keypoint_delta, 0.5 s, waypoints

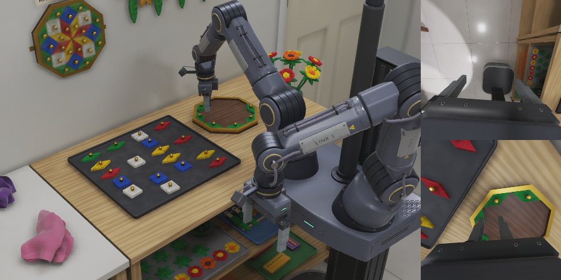R -7 1109 1916, 6 100 -1, 10 0 100, 31. L 127 910 993, 0 100 0, -59 0 81, 110. Base. Camera 1189, 0 55 83, 100 0 0

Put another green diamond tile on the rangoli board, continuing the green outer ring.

R340500405469499503471499503 L500500500499500500499500500
